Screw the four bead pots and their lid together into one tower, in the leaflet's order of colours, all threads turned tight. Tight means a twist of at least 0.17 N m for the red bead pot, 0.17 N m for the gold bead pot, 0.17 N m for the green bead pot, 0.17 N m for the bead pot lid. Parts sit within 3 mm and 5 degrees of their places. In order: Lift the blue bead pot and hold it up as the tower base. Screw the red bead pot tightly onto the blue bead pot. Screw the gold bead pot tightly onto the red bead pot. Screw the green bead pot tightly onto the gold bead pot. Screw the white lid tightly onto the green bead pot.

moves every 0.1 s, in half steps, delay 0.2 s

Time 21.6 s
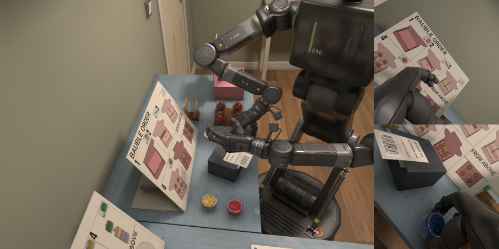C540 R546699463500600500401500484045t515515624i524574625m506574625r490540564l479539558e511627509 L519657437462500592592500538078t515500625i523407626m506407625r490460566l479461559e638659399

R494442499500496500500r500500497l500500498
R480420496500488500500r500500497l500500498e475440518
R455406492500472500500
R434402488502454501500r500501498l500501498
R428404487502442501500
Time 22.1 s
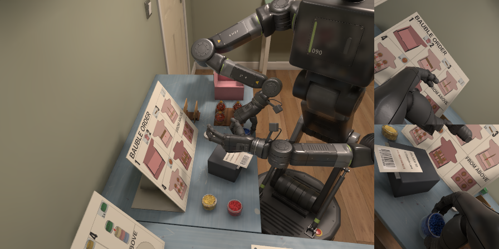C540 R544689462500600500402500481044t515514625i524573625m506574625r490540559l479539554e508620511 L519657437462500592592500538078t515500625i523407626m506407625r490460566l479461559e638659399

R428402482500434500500
R438404476500426500500r499501499l500501499e516410624
R446404469500422500500e527428607
R458408464500418500500e527446578
R467414460498418499500t503533491r500501499l500501499e520452547
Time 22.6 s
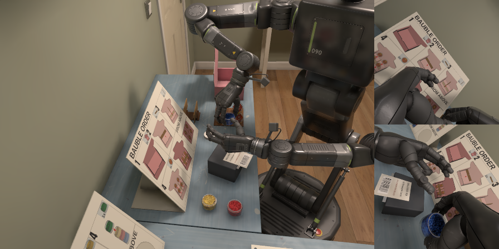C540 R526665458500600501424501436044t515514625i524573625m506574625r490541557l479540552e505594538 L519657438462500592592500538078t515500625i523407626m506407625r490460566l479461559e638659399

R479424455498418499500
R488432450497420501500
R497450451499422502500
R506468451500420500500
R511488454500422500500
